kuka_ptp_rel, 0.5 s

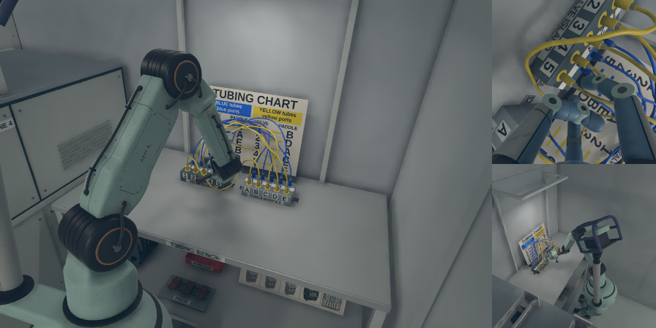R joints 21 25 122 115 44 -144, 540 -62 81, 74 35 -57, 57 13 81, 29, tips 0 28 102, 17 10 146, -16 10 146. Torso joints 252. Base. Camera -447 -423 712, 84 22 -49, 28 -96 4

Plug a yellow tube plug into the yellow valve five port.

PTP_REL {A1 7.90, A2 -4.55, A3 8.64, A4 -4.63, A5 5.23, A6 -3.17}
